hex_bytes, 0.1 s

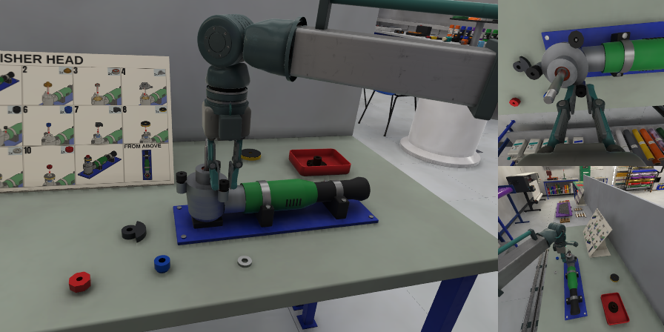R -25 285 528, 0 100 0, 98 0 22, 18. Base. Camera 403, 3 44 90, 100 -7 0

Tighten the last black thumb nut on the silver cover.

800800800800800800A8F800800800
